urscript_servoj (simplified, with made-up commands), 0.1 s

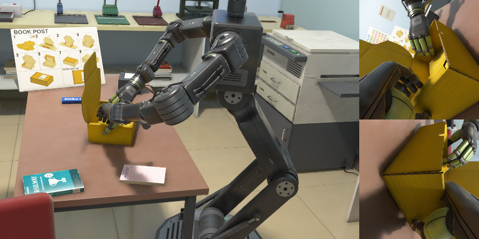R joints 67 48 -109 106 -4 -13 23, 472 -91 24, 66 9 -75, -4 100 9, 4, tips 14 39 122, 19 57 124, 4 58 124, -12 59 122, -28 61 109. L joints 59 60 -94 106 -41 9 74, 454 129 63, 47 -29 -83, -8 92 -37, 42, tips 14 -18 124, 20 -76 125, 4 -75 125, -12 -73 122, -27 -75 109. Torso joints 433. Base. Camera 138 1577 762, 3 -91 -40, -100 -6 8
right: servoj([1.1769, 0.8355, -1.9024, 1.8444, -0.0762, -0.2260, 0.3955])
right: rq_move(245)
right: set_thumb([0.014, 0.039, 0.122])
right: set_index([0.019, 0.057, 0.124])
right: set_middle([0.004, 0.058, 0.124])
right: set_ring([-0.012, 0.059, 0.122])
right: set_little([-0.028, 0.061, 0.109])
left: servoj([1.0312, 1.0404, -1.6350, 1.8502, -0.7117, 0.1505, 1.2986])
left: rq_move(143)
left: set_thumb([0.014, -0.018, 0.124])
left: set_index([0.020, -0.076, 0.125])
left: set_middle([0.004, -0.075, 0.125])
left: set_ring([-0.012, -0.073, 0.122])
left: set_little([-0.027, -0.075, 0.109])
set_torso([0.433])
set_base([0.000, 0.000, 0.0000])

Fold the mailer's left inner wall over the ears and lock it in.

right: servoj([1.0684, 0.8380, -1.8161, 1.8221, -0.1720, -0.2203, 0.3832])
right: rq_move(255)
right: set_thumb([0.019, 0.068, 0.107])
right: set_index([0.020, 0.042, 0.118])
right: set_middle([0.005, 0.051, 0.121])
right: set_ring([-0.012, 0.055, 0.120])
right: set_little([-0.027, 0.060, 0.109])
left: servoj([1.3413, 0.9670, -2.0011, 1.8711, -0.7817, 0.0395, 1.4447])
left: rq_move(182)
left: set_thumb([0.016, -0.025, 0.123])
left: set_index([0.021, -0.076, 0.125])
set_base([0.000, 0.000, 0.0001])
